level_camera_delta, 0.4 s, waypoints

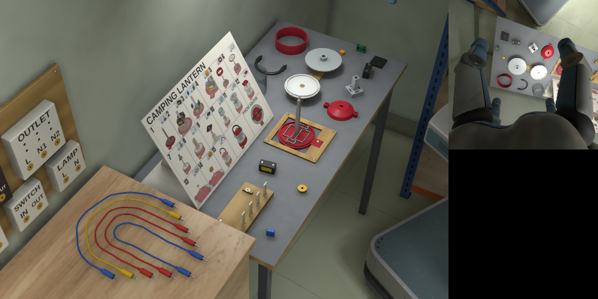R 382 1009 1578, 0 100 0, -86 0 -50, 160, tips 0 -93 158, 93 0 158, 0 93 158, -93 0 158. Base. Camera 1370, -2 73 68, 100 3 0

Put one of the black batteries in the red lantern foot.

R499500499500500500500 B514501564
